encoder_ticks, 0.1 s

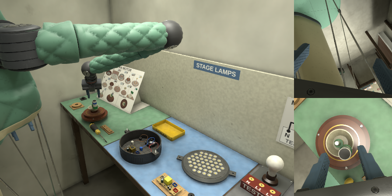R joints 91 34 -119 129 50 -57 -110, 569 0 170, 28 26 -92, 64 -77 -3, 50. L joints -42 34 6 132 71 -85 42, 244 278 -8, -16 -65 -74, 51 -70 50, 110. Torso joints 868. Base. Camera -295 -895 679, 79 46 -41, 50 -87 -2
3089,2431,698,3517,2616,1404,797,50,1565,2429,2118,3545,2853,1083,2522,110,868,0,0,2048

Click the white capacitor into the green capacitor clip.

3089,2433,699,3520,2612,1402,799,50,1564,2429,2118,3544,2853,1083,2521,110,868,0,0,2048
